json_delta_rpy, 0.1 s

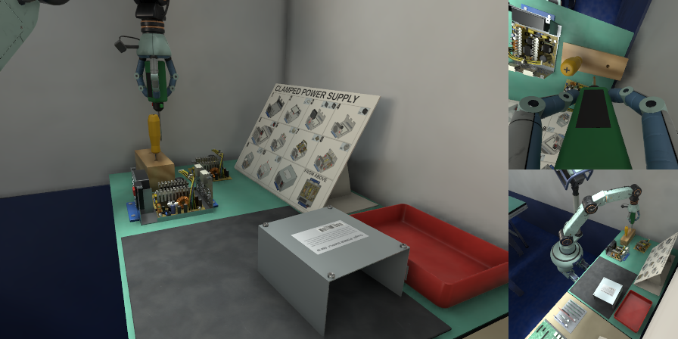R 381 432 244, -1 -1 -100, 21 98 -1, 40, tips 0 -29 146, 26 15 146, -22 13 145. Base. Camera 247 -522 330, 39 87 -31, 91 -41 1

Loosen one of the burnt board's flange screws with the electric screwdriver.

{"arm": {"position": {"x": 6.8, "y": -14.3, "z": 0.7}, "rotation": {"roll": 0.0, "pitch": 0.0, "yaw": 7.8}, "grip": 0.18}}
